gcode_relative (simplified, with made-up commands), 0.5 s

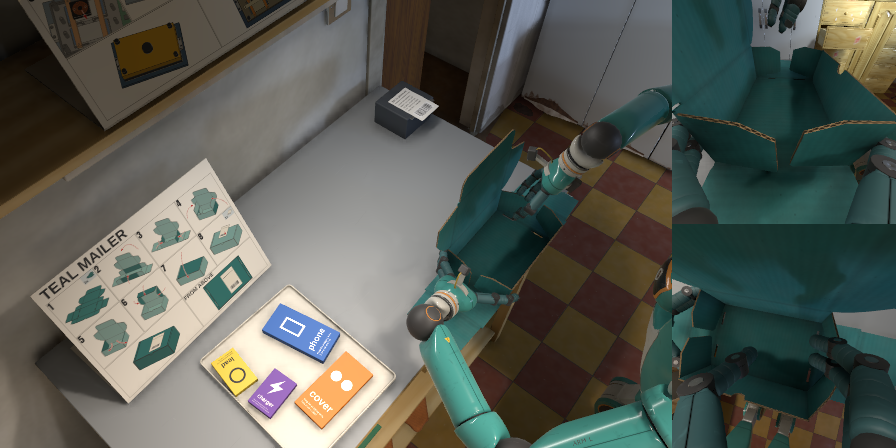R 490 -66 967, 37 22 -91, 26 -96 -12, 57, tips 0 -39 146, 12 36 146, -12 35 146. L 484 91 877, -1 -94 -34, -100 1 -1, 126, tips 0 93 133, 12 -93 134, -12 -87 137. Base. Camera 249 835 2008, 40 -45 -80, -76 -65 -1

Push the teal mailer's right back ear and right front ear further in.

T1 G91 G1 X-7.7 Y-63.2 Z-12.4 A15.4 B-12.6 C25.6 S47.9
T1 M100 (thumb) 0.0 5.2 -0.1
T1 M100 (index) 0.0 -3.6 -0.2
T1 M100 (middle) 0.0 -4.7 0.0
